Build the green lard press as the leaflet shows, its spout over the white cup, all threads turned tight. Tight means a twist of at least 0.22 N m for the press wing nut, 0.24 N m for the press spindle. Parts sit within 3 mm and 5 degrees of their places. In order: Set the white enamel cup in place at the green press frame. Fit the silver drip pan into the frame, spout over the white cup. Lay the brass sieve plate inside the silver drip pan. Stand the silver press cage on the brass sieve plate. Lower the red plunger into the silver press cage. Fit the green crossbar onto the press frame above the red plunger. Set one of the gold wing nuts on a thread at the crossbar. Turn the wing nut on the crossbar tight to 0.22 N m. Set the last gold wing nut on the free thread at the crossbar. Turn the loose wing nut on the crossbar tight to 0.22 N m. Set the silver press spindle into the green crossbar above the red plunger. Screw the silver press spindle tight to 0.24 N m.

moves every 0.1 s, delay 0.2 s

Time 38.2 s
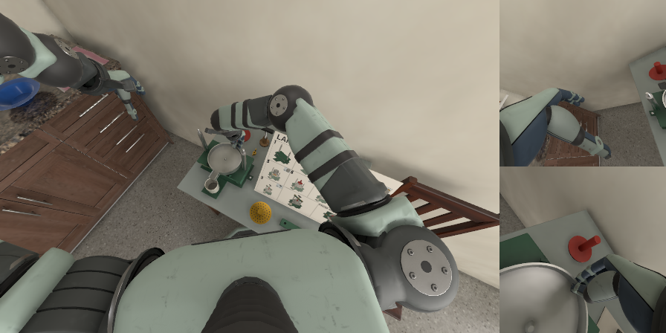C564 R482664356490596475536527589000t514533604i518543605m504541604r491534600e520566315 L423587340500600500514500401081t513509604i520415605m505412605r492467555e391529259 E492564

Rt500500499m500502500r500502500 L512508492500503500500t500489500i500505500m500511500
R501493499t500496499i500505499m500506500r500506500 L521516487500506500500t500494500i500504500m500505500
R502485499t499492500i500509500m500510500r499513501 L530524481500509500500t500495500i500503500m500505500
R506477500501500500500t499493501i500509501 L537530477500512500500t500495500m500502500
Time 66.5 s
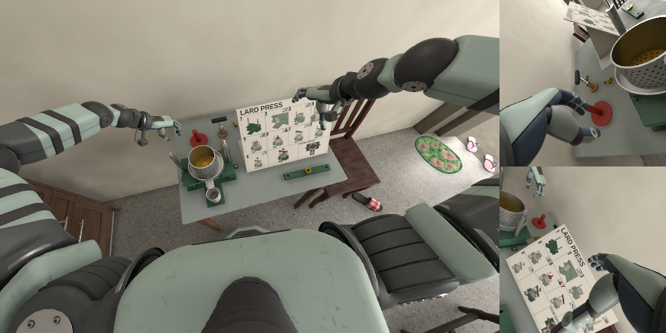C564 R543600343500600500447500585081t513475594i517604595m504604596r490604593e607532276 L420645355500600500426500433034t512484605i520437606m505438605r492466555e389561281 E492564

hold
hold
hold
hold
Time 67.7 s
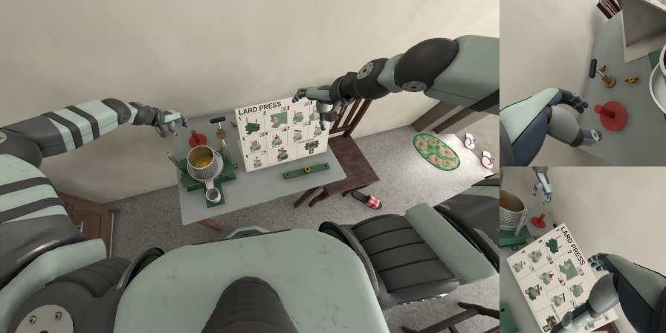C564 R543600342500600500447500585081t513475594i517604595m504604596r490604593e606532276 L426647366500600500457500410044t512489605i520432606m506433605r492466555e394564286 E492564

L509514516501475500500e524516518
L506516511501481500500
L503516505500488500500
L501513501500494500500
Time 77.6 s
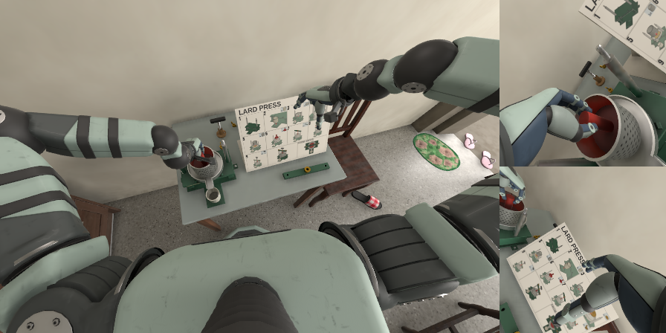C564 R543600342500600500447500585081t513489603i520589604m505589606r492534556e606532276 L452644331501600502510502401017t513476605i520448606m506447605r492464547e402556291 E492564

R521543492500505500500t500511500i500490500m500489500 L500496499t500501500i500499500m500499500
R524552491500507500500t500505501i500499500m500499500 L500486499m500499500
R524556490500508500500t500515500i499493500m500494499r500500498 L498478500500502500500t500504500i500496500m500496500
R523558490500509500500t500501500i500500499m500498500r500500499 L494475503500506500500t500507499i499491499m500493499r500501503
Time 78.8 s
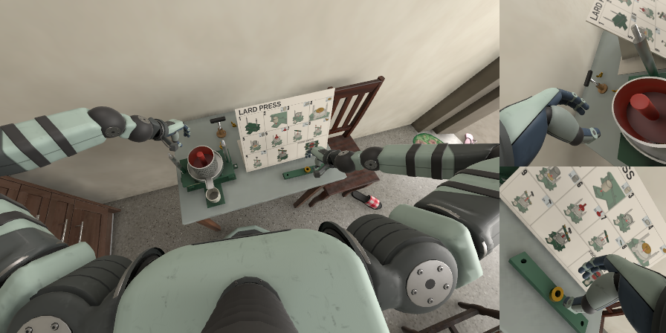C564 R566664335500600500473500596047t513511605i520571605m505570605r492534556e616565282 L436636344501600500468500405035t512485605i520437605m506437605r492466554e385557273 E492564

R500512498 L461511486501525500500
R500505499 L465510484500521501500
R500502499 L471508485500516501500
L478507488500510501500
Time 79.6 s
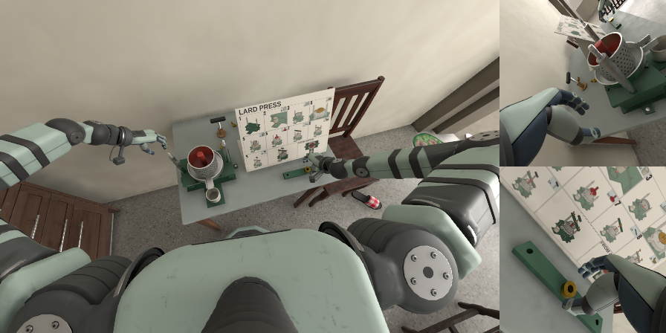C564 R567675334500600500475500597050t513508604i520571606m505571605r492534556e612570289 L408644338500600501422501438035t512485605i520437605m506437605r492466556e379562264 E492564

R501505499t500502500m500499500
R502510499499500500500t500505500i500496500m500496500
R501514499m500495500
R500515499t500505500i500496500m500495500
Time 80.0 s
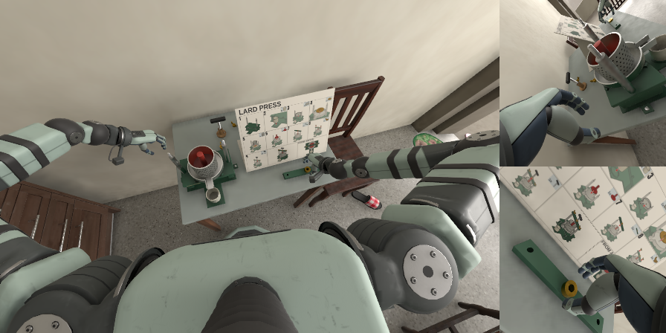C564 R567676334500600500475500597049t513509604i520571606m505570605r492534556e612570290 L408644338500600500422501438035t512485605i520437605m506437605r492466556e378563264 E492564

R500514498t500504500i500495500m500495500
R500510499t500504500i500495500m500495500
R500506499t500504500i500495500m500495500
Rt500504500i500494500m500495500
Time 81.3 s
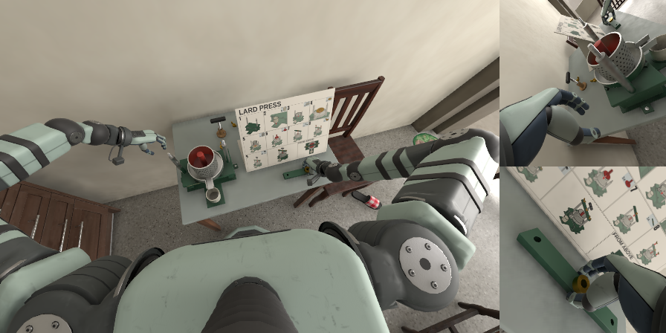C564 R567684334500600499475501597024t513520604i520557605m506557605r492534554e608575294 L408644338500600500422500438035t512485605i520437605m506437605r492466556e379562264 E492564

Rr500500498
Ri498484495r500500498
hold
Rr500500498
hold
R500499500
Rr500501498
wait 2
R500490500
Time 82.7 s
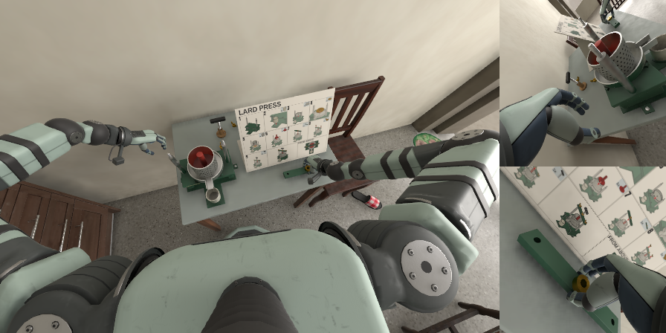C564 R567680334500600499475501597024t513520604i520557606m505557605r492535548e610573292 L408645338500600500422500438035t512485605i520437605m506437605r492466556e378562263 E492564

R457452487
R450458485
R447463485
R445468484e435466549 L499500499
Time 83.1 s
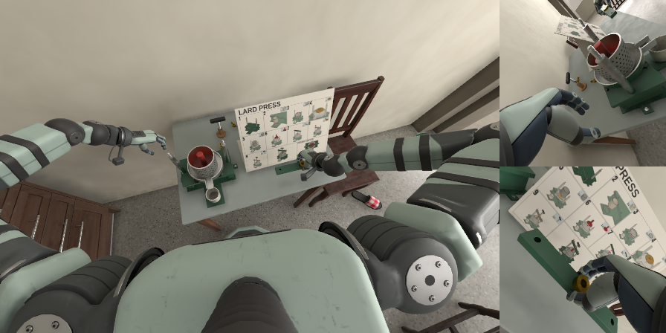C564 R552659330500600500475500597024t513520604i520557606m505557605r492536547e610563290 L408644338500600500422500438035t512485605i520437605m506437605r492466556e378563264 E492564

R444470485e423473545
R443470487500500500500e412472535
R444470490500500500500e408466518
R442469493e416465502
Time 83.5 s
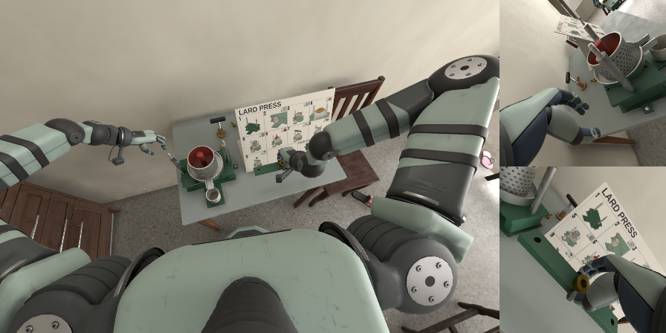C564 R531648324500600500474500597024t513520604i520557606m505557605r492536547e585550309 L408645338500600500422500438035t512485605i520437605m506437605r492466556e378562263 E492564

R443469496500500500500e436471490
R443469500e451477485
R444470503
R444470507
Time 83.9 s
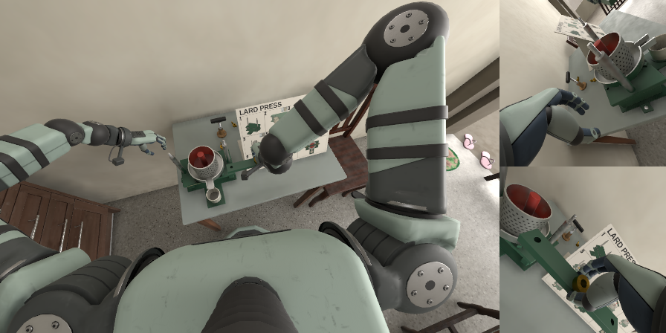C564 R506636322500600500474500596024t513520604i520557606m505557605r492536547e551536312 L409645338500600500422501438035t512485605i520437605m506437605r492466556e379563263 E492564

R444470510
R445471511
R445473512501499501500
R450478511
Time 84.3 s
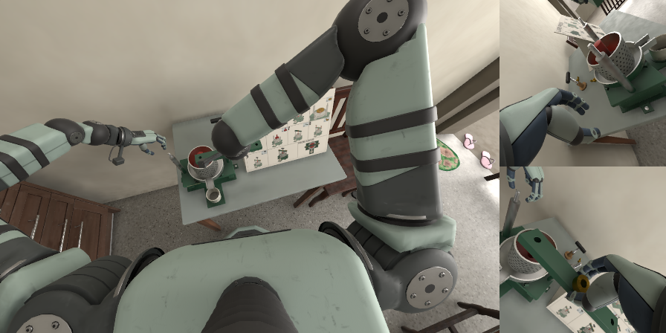C564 R478623326500600499474501596024t513520604i520557606m505557605r492536547e535529305 L409645338500600500422500438035t512485605i520437605m506437605r492466556e379562263 E492564

R456484510
R467494508e474514496
R477503506e479516499
R488508503
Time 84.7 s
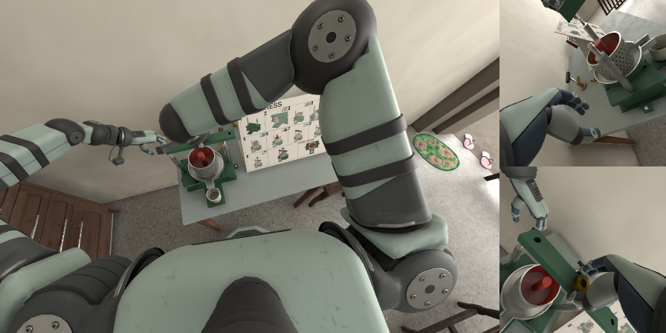C564 R459616330500600500473500596024t513520604i520557606m505557605r492536547e521530300 L409645338500600500422501438035t512485605i520437605m506437605r492466556e379562263 E492564

R497508501
R502505499
R502501498
hold
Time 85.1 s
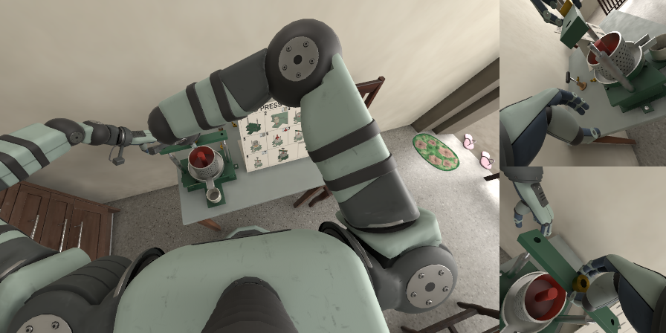C564 R452620332500600500473500596024t513520604i520557606m505557605r492536547e515535300 L409645338500600500422500438035t512485605i520437605m506437605r492466556e380562263 E492564

hold
hold
hold
hold
R503496499
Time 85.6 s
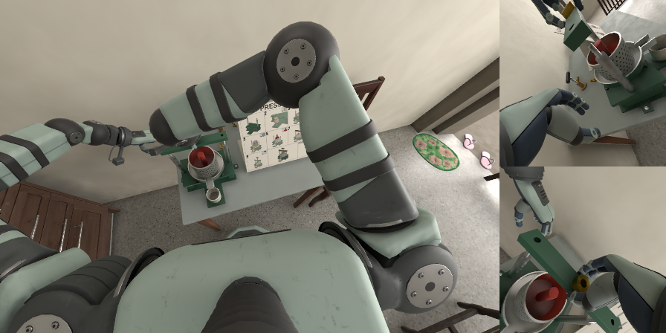C564 R452621332500600500473500596024t513520604i520557606m505557605r492536547e515536300 L409645338500600500422501438035t512485605i520437605m506437605r492466556e379562263 E492564

R503496498
hold
hold
hold
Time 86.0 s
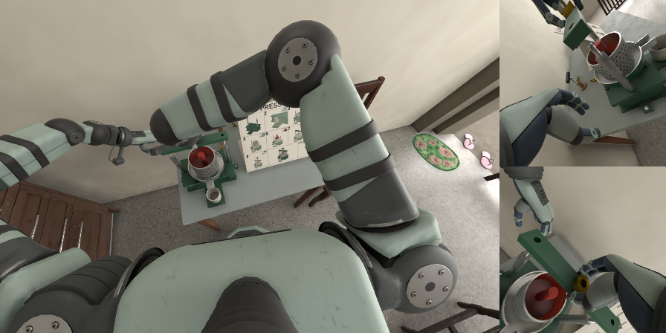C564 R452621332500600500473500596024t513520604i520557606m505557605r492536547e515535300 L409645338500600500422500438035t512485605i520437605m506437605r492466556e379562263 E492564

R502498499
R502500499500499500500t502529489i498483494
R502502499
R502502499
R501502498500500501500
R501502498
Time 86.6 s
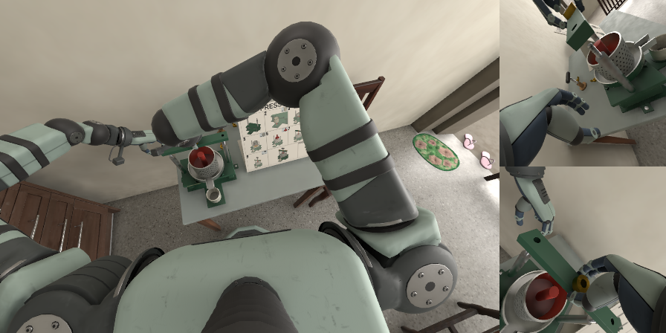C564 R452621332500600500472500596024t513520604i520557606m505557605r492536547e515536301 L409645338500600500422501438035t512485605i520437605m506437605r492466556e379562263 E492564

R502502498
R502502498
R501502499
R501502499e499508504
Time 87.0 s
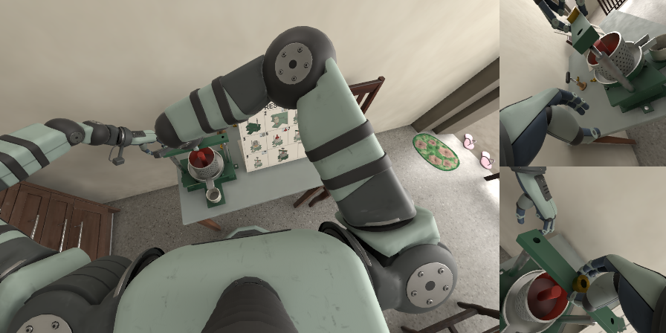C564 R452624332499600500472500596024t512520604i520557605m505557605r492536547e515537301 L409645338500600500422500438035t512485605i520437605m506437605r492466556e379562263 E492564

R502502499e500510506
R502502499e500510506
R502502499
R502502498t504530489m500485494
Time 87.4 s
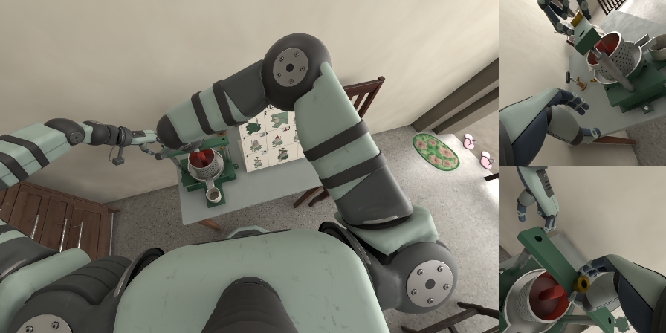C564 R452626332499600500472500596024t512520604i520557605m505557605r492536547e515540303 L409645338500600500422501438035t512485605i520437605m506437605r492466556e379562263 E492564

R501502498
R501503498
R501502499
R502502499
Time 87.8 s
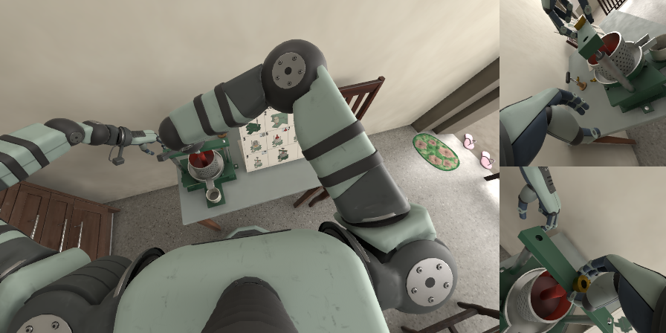C564 R452629332499600500472500596024t513520604i520556605m505557605r492536547e515542304 L409645338500600500422500438035t512485605i520437605m506437605r492466556e379562263 E492564

R502501499
R502500498
R501499498
hold
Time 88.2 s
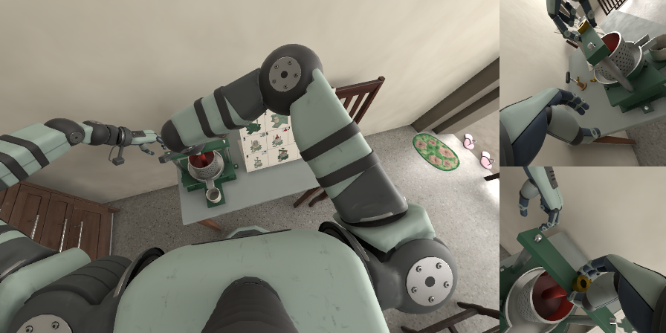C564 R452631332499600500472500596024t513520604i520556605m506557605r492536547e514543304 L409645338500600500422501438035t512485605i520437605m506437605r492466556e379562263 E492564

hold
R502501499t502523492i498487496m499489496
Rt500508498i499496499m500496499
Rt500499500i500501500m500501500
R502500498
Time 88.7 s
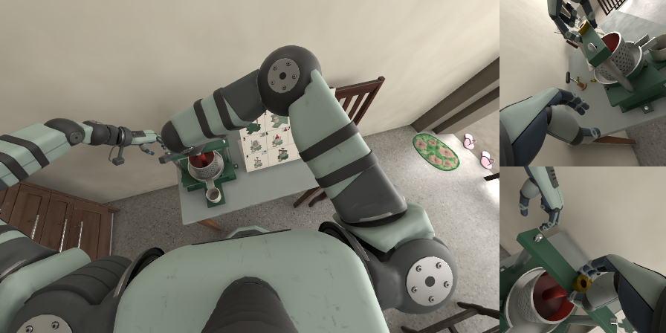C564 R452631332499600500472500596024t513520604i520556605m506557605r492536547e514544304 L409645338500600500422501438035t512485605i520437605m506437605r492466556e379562263 E492564

R502499498i500501500m500501500
R502497499t500499500i500501500m500501500
R501489499t500498500i500503500m500503500
R502479499t500494500i500506500m500506500r500499502
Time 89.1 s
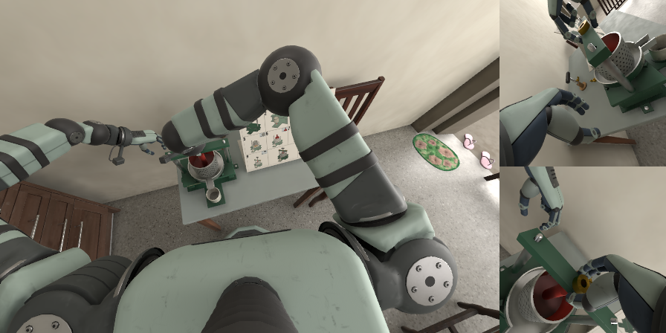C564 R452632332499600500472500596028t513518605i520558606m506558605r492536547e514544305 L409645338500600500422501438035t512485605i520437605m506437605r492466556e379562263 E492564

R507472499500499500500i500507500m500507500r500499504
R515471500t500497500i500505500m500504500r500499504
R530472502500498500500r500499505
R544476504500496500500r500499505
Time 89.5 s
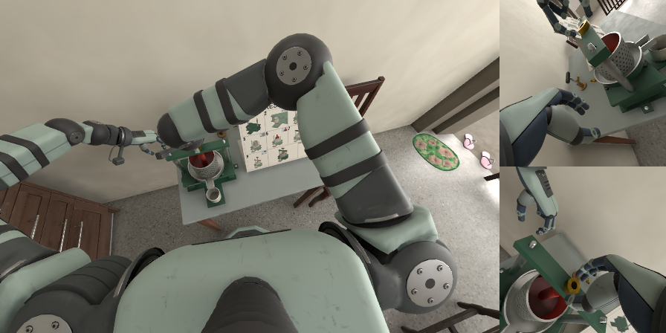C564 R453626332499600500472500596035t513514605i520563606m506563605r492535548e517539304 L409645338500600500422501438035t512485605i520437605m506437605r492466556e379562263 E492564

R556479505500495500500i499500500e559483510
R562483505500495500500e566488508
R565485506500494500500e571492503
R564487505499493499500e573497497
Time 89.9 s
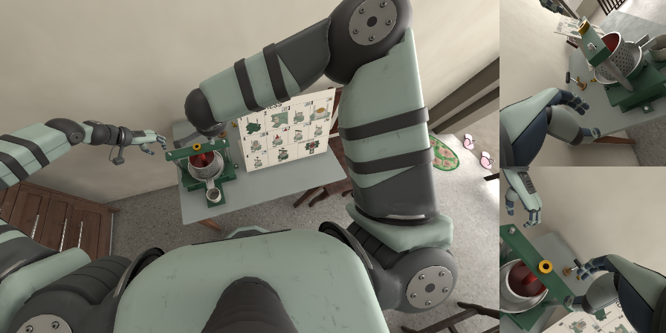C564 R470614334499600500467500594040t513513605i520566606m506565605r492534554e536530306 L409645338500600500422501438035t512485605i520437605m506437605r492466556e380562264 E492564

R564488506500493499500e575503491
R564488506500494500500e575509484
R565488506500494500500e575515477
R565489506500494500500e570521471
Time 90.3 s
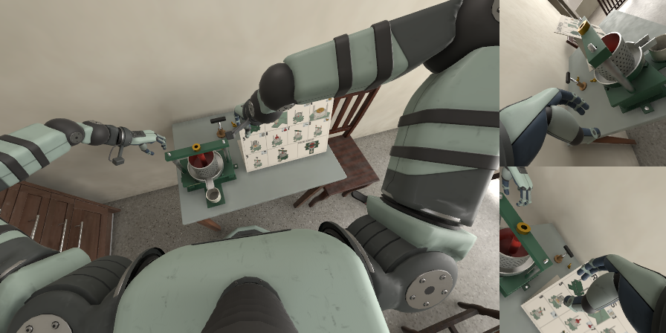C564 R497608337500600500457500591040t513513605i520566606m506565605r492534555e568528305 L408645338500600500422501438035t512485605i520437605m506437605r492466556e379563263 E492564

R561490506500494500500e560524468
R555490505500495499500e549525469
R547491504500496499500
R538493503
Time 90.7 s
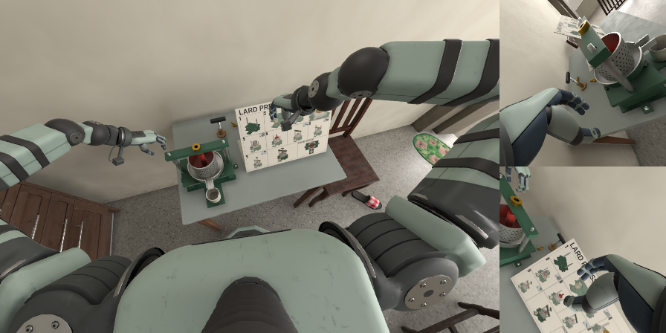C564 R525603340499600500449500586040t513513605i520566606m506565605r492534555e598536292 L408645338500600500422500438035t512485605i520437605m506437605r492466556e378563263 E492564

R528494503500499500500
R521496502500499500500
R511498500
hold
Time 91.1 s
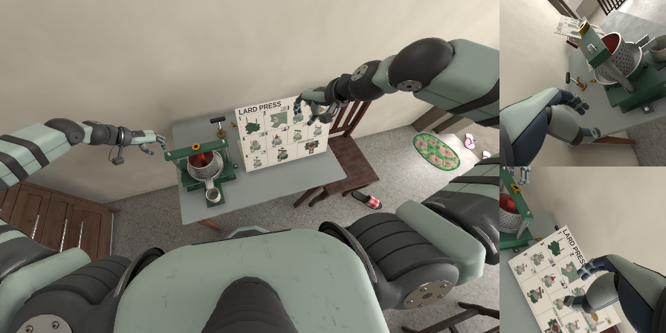C564 R542600342500600500446500584040t513513605i520566606m506565605r492534555e610545282 L408644338500600500422500438035t512485605i520437605m506437605r492466556e378562264 E492564

R500499499
hold
hold
hold
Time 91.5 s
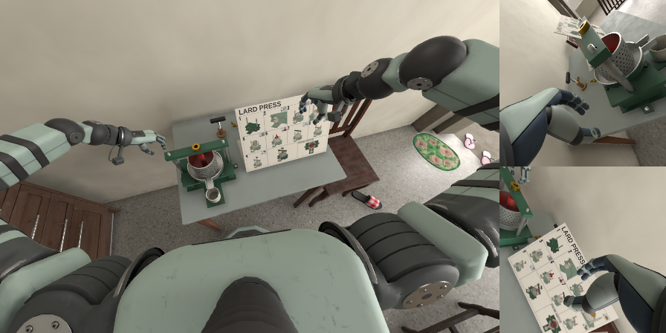C564 R544600342500600500446500584040t513513605i520566606m506565605r492534555e612546280 L408644338500600500422500438035t512485605i520437605m506437605r492466556e378562264 E492564

hold
R500500499
R499500499
hold
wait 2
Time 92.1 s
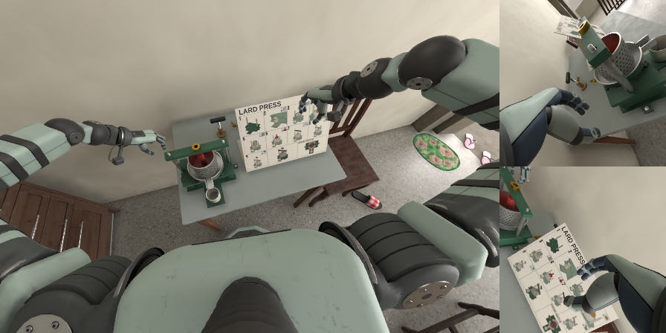C564 R544600342500600500446500584040t513513605i520566606m506565605r492534555e612546281 L408644338500600500422500438035t512485605i520437605m506437605r492466556e378562264 E492564

B502498502
B507492508
B516483516
B524474524
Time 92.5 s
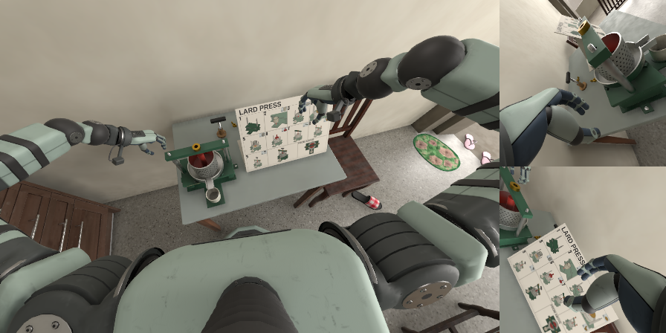C564 R544600342500600500446500584040t513513605i520566606m506565605r492534555e612546281 L408644339500600501422501438035t512485605i520437605m506437605r492466556e379563264 E492564

R505502504499500500500 B532467530
B538462536
B542457541
B545455544
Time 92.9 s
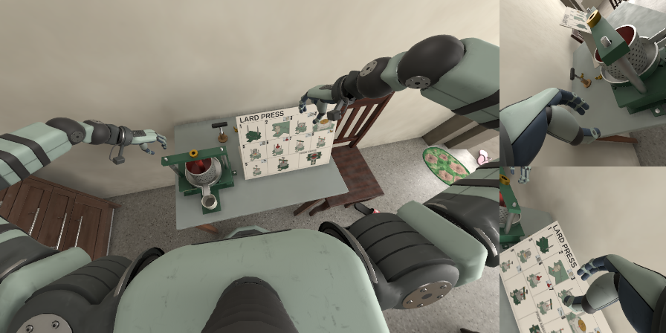C564 R545600343500600500446500584040t513513605i520566606m506565605r492534555e611546278 L409644339500600500422501438035t512485605i520437605m506437605r492466556e378563264 E492564

B546454545
B545455545
B542457542
B539460538
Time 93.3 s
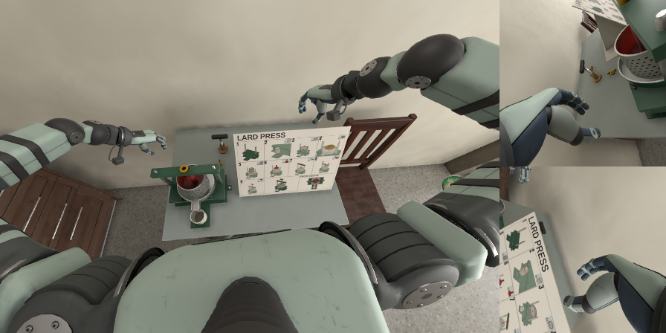C564 R544600343500600499446500584040t513513605i520566606m506565605r492534555e610545277 L408644338500600500422500438035t512485605i520437605m506437605r492466556e377563263 E492564

B533467532
L498499497500500500500 B527473526
B519481519
B510489510
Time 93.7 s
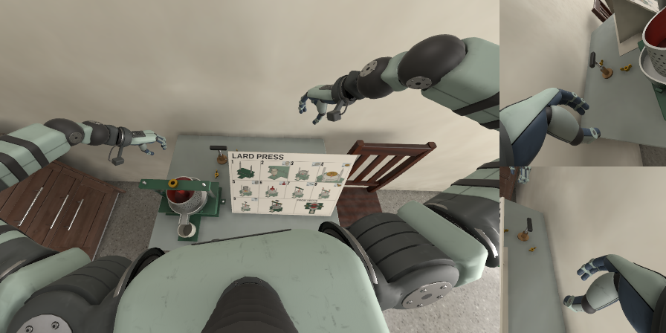C564 R544600342500600499446500584040t513513605i520566606m506565605r492534555e610545277 L408644338500600500422500438035t512485605i520437605m506437605r492466556e376562262 E492564

hold
hold
L500499498
hold
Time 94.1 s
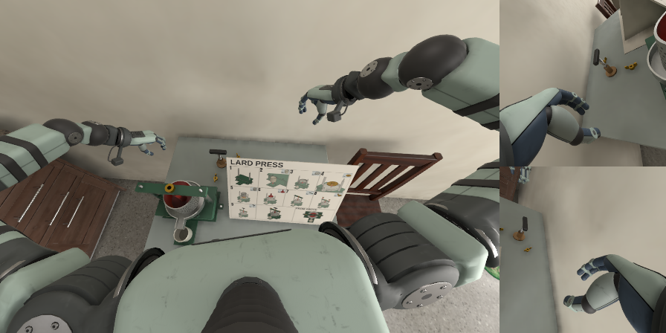C564 R544600341500600499446500584040t513513605i520566606m506565605r492534555e611545280 L408644337500600500422500438035t512485605i520437605m506437605r492466556e378562262 E492564

hold
hold
hold
hold
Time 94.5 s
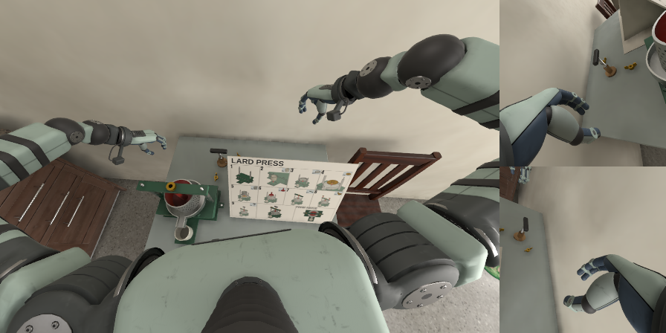C564 R544600342500600499446501584040t513513605i520566606m506565605r492534555e611545281 L408644338500600500422500438035t512485605i520437605m506437605r492466556e379562264 E492564

hold
hold
L510503497500503500500t500502500i500498500m500498500
L521508495500507500500
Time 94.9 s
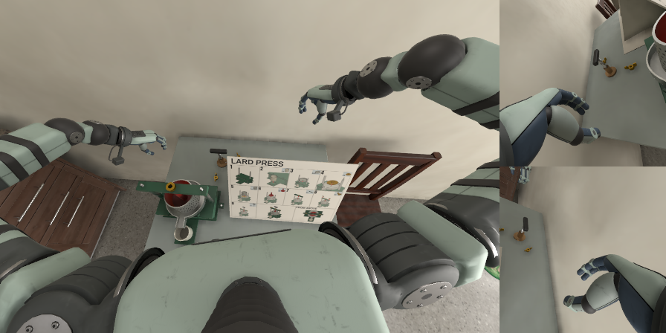C564 R544600342500600500446500584040t513513605i520566606m506565605r492534555e612545281 L408644338500600500422500438035t512485605i520437605m506437605r492466556e379562264 E492564

L532512491500513500500
L542516488500520500500
L549518486500526501500
L553521486500531501500
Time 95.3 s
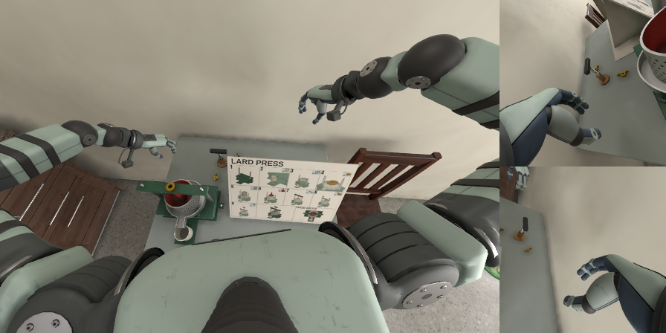C564 R544600342500600499446501584040t513513605i520566606m506565605r492534555e612545281 L417648336500600500415500447038t512486605i520436605m506436605r492466556e380563267 E492564

L553523486500533500500
L552524486500533500500e533512539
L548525487500530500500
L542526488500525500500
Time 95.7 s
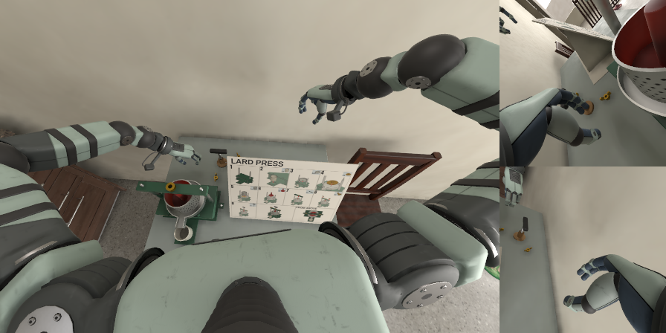C564 R544600342500600500446500584040t513513605i520566606m506565605r492534555e611545281 L438657330500600500401500488039t512486605i520435605m506435605r492466556e389564281 E492564

L531525490500518500500
L521524493500512500500
L511520496500507500500
L504515498
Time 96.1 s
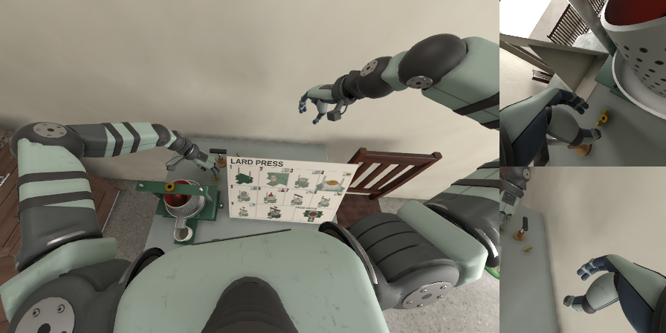C564 R544599342500600500446500584040t513513605i520566606m506565605r492534555e611545281 L457669325500600500404500528039t512486605i520435605m506435605r492466556e403570294 E492564

L500508499501501500500
L499503499
hold
hold
